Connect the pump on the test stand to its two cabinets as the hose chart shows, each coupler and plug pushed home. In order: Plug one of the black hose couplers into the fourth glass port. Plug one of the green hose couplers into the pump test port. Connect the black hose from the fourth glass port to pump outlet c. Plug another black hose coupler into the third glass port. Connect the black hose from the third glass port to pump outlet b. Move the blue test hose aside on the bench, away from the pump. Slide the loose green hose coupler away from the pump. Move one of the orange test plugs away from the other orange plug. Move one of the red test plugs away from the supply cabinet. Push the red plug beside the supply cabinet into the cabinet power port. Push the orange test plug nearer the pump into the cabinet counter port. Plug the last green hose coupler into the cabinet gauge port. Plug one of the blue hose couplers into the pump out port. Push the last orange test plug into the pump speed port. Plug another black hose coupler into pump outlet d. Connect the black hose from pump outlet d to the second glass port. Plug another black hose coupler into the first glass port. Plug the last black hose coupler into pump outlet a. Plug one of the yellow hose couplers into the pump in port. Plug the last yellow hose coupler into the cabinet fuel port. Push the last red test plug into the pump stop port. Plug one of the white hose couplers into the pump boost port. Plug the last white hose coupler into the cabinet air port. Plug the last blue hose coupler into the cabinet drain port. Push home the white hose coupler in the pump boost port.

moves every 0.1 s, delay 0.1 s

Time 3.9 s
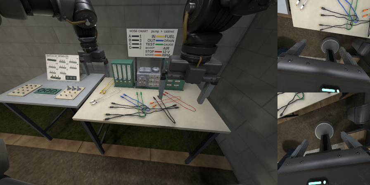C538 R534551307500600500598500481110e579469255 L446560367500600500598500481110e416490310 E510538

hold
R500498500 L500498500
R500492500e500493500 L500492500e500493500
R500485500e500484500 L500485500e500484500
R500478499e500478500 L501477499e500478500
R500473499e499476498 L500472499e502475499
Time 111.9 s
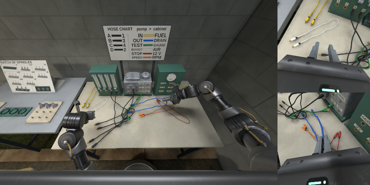C548 R552649364433570525535500594005e621606291 L416647335483577562598508517031e448647242 E500548

R519477496502505505500
R516479496501504504500
R511485497501503503500
R507490499501502502500
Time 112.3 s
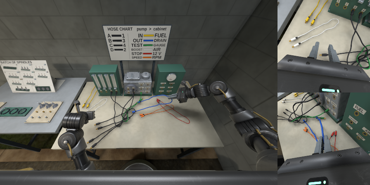C548 R560640363431565532541500591005e628604285 L416647335483577562598508517031e448647242 E500548

R503496499
R501498500500500501500
hold
hold
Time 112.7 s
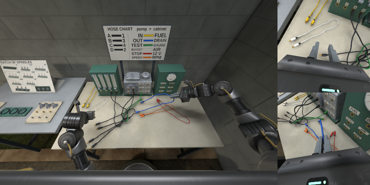C548 R562637363430563533543500590005e630604283 L416647335483577562598508517031e448647242 E500548

hold
R503496500500501500500
R506491500501502501500
R511483500501504502500
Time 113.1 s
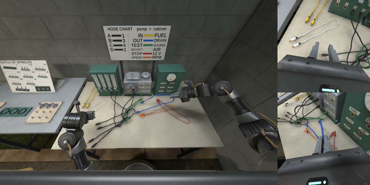C548 R562636363430563533543500590005e630604283 L416647335483577562598508517031e448647242 E500548

R516475500501506503500
R522466500502508503500
R526459501502509504500
R529455501503510505500
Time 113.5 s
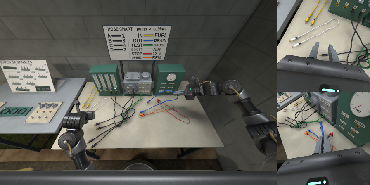C548 R568627363431560540550500586005e635601280 L416647335483577562598508517031e448647242 E500548

R530453502503511505500
R530454501503511504500
R531455502503511504500
R533458504503513503500
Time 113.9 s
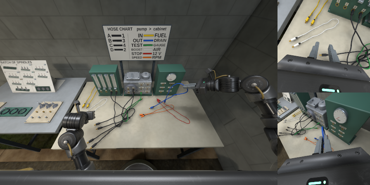C548 R580609363435555552563500578005e643594273 L416647335483577562598508517031e448647242 E500548

R534463506503514503500
R536468509502516502500
R537473511501518501500
R539475513501520500500
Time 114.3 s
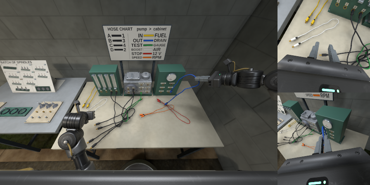C548 R594594365444550566576500565005e648587268 L416647335483577562598508517031e448647242 E500548

R539478513501520500500
R538483510500520500500
R535490506499519499500
R530499499497517499500
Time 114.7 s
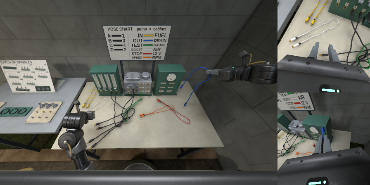C548 R610585370464550579591500542005e651581266 L416647335483577562598508517031e448647242 E500548

R524509491496515498500
R518521481494513498500
R513530474493510498500
R510536470492508499500e507499474
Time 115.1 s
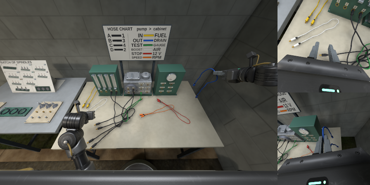C548 R620588367482555582598500521005e653578261 L416647335483577562598508517031e448647242 E500548

R508539468492508499500
R506540467492507499500
R503539467493505499500
R501538466493504499500
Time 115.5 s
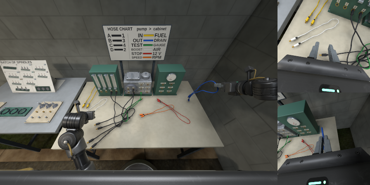C548 R623603354492564577600500510005e656577250 L416647335483577562598508517031e448647242 E500548

R501538466493503499500
R501538466493503499500
R501539466494503500500
R500539466494502500500
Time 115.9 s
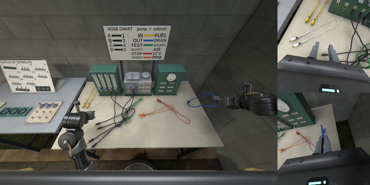C548 R624619341496571570600500505005e657579239 L416647335483577562598508517031e448647242 E500548

R500539466494502500500
R500538468494502500500
R499539469494502500500
R499538472495502499500
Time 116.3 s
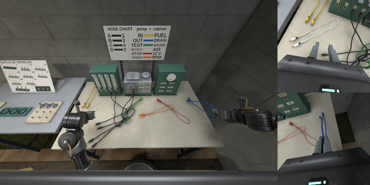C548 R624634327498576565600501502005e653590228 L416647335483577562598508517031e448647242 E500548

R499538474495501499500
R499537476495501500500
R499538477495501500500
R499537479496500500500
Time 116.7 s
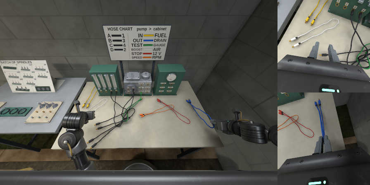C548 R623650317499581559600500501005e647599218 L416647335483577562598508517031e448647242 E500548

R499538479496500500500
R499537479496500500500
R498535480496500499500
R499530483496500499500
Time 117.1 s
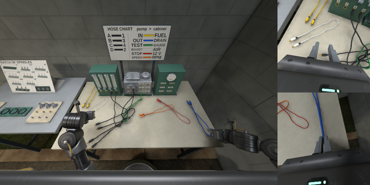C548 R623665308499584554600501500005e639607210 L416647335483577562598508517031e448647242 E500548

R499524486497500500500
R499518490
R499512493499500500500
hold
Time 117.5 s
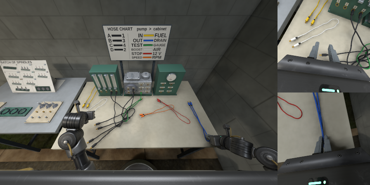C548 R623675303500586551600500501005e634612205 L416647335483577562598508517031e448647242 E500548

hold
hold
R499502500500500500528
hold
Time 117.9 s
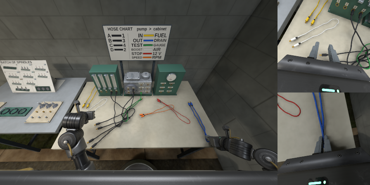C548 R623676302500586550600500500005e633612204 L416647335483577562598508517031e448647242 E500548

hold
hold
hold
R500499500
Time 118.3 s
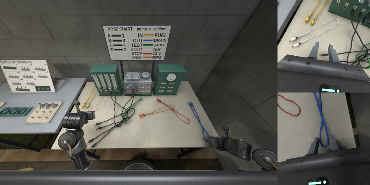C548 R622677301500586550600500500033e632613204 L416647335483577562598508517031e448647242 E500548

R500498500
R500494502
R500490504
R500483507
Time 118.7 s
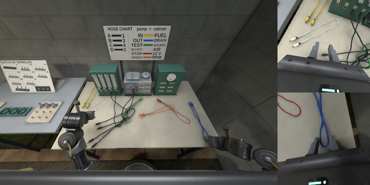C548 R622676302500586550600500500033e633612204 L416647335483577562598508517031e448647242 E500548

R500479508
R500480508
R500485505
R500492503
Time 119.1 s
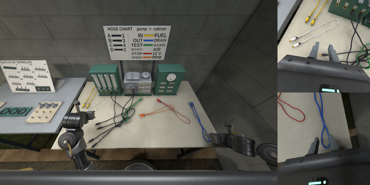C548 R622669304500586550600500500033e638608208 L416647335483577562598508517031e448647242 E500548

R500497501
hold
hold
R499498501500499500500
R495491506501493501500
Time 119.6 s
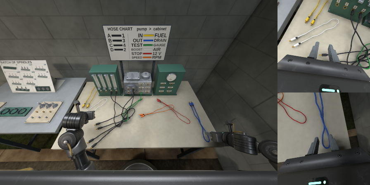C548 R622667305500586550600500500033e640606210 L416647335483577562598508517031e448647242 E500548

R488479514503483501500e511489514
R481466519504473502500e517482521
R476458518505466502500
R475457512504465501500
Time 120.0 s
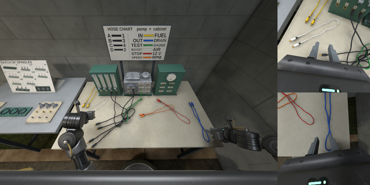C548 R618659310488585552598501521033e644603215 L416647335483577562598508517031e448647242 E500548

R478462506503470501500
R485474502502479501500
R493487500
R498496499500497500500
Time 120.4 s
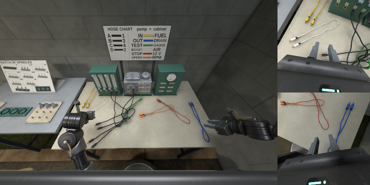C548 R610645313467582547581500558033e651592223 L416647335483577562598508517031e448647242 E500548

hold
R500500500
hold
R498501502
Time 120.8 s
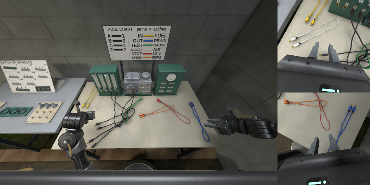C548 R609644313466582546580500560033e652591224 L416647335483577562598508517031e448647242 E500548

R494502505500499500500
R486503510500497500500
R476505517500495500500e499507528
R467508524500493500500e494515539
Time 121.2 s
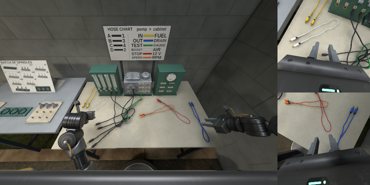C548 R606645316465582545578500562033e652591227 L416647335483577562598508517031e448647242 E500548

R460510530500491500500e487525548
R454512534500490500500e481529554
R452512535500490501500e479524556
R452511535500490500500e479516555
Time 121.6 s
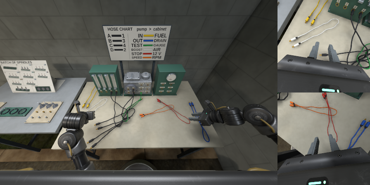C548 R589649328459582540570500571033e648600245 L416647335483577562598508517031e448647242 E500548

R452510534500490500500e476512554
R452510534500490500500e473510552
R453511534500491500500e468512549
R453512534501491500500e465511547
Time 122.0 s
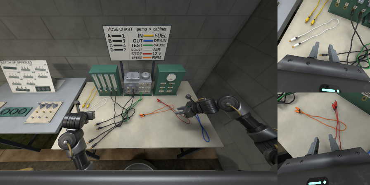C548 R570654342454582534559500580033e638606268 L416647335483577562598508517031e448647242 E500548

R453512534501490500500e465506546
R454511534500490500500e462503545
R453511534500490500500e457502543
R453512534500491500500
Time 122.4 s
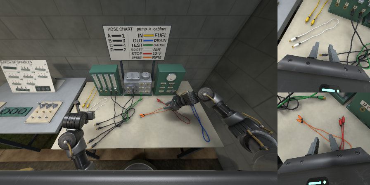C548 R552659356449582527548500588033e624608286 L416647335483577562598508517031e448647242 E500548

R453512534500491500500
R453512534500491500500
R453511534501490500500
R455511533501491500500
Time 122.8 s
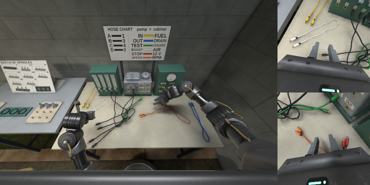C548 R533664370446582520535501594033e604608303 L416648335483577562598508517031e448647242 E500548

R458510531501492499500
R465509526500493499500
R474507519500495500500
R484504511500497500500
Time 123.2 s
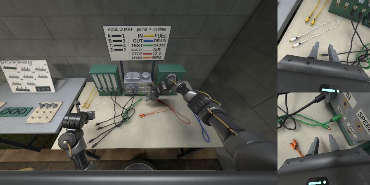C548 R517668382444582513524500597033e582600317 L416648335483577562598508517031e448647242 E500548

R493502505
R498500502
hold
hold
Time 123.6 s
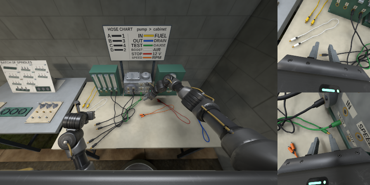C548 R514669384444582513522500597033e573596320 L416648335483577562598508517031e448647242 E500548

hold
R499503500500500500531
R497505501501500501500
R494509502501499502500
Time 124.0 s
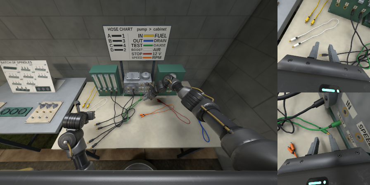C548 R514669384444582513522500597033e573596320 L416648335483577562598508517031e448647242 E500548

R492513502500499502500
R491514502500499502500
R491514502e464489504
R493511504e473493501
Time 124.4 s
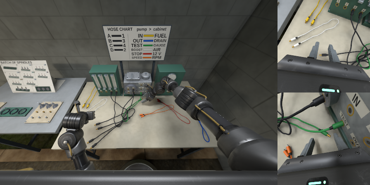C548 R511675385441580512521500598064e564594322 L416648335483577562598508517031e448647242 E500548

R494509504501500500500e485499499
R495507501e492502498
R496506499500500500500e492503497
R497504500e493501499
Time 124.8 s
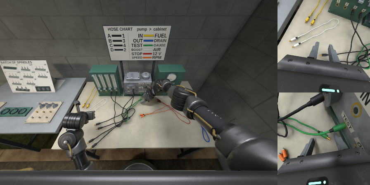C548 R508678386441580513521500598064e556592322 L416647335483577562598508517031e448647242 E500548

hold
hold
R501500500500500500478
hold
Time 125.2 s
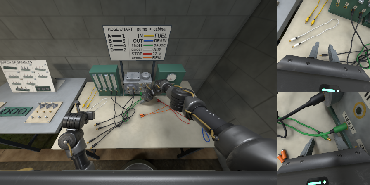C548 R508678386441580513521500598064e554592321 L416648335483577562598508517031e448647242 E500548

hold
hold
R500500500500500500483
hold
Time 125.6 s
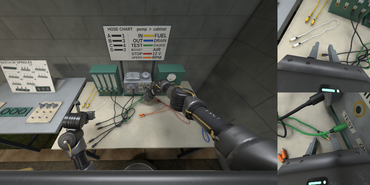C548 R508679386441580512521500598035e554592321 L416648335483577562598508517031e448647242 E500548

hold
hold
hold
hold
R499499500e504500501
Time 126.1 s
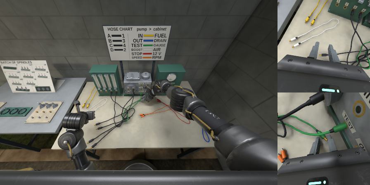C548 R508679386441580512521500598025e554592321 L416648335483577562598508517031e448647242 E500548

R496500500e502500500
R494500501
R494500501
hold
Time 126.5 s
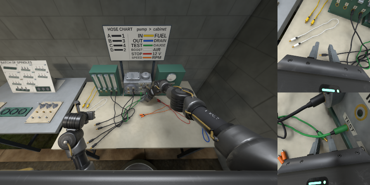C548 R506679386441580512521500598025e554592321 L416648335483577562598508517031e448647242 E500548

hold
hold
R500499500500500500475
hold
